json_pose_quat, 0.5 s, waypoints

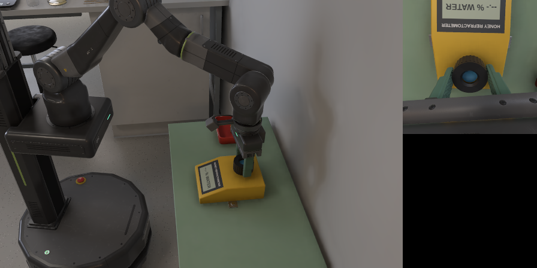R 665 -302 912, 0 0 -100, -32 95 0, 53. Camera 643 -1080 1648, -9 77 -63, 99 11 0
{"arm": {"position": [0.665, -0.302, 0.912], "rotation": [0.001, 0.164, -0.986, 0.001], "gripper": 0.053}}

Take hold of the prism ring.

{"arm": {"position": [0.665, -0.302, 0.911], "rotation": [0.002, 0.200, -0.980, 0.000], "gripper": 0.064}}
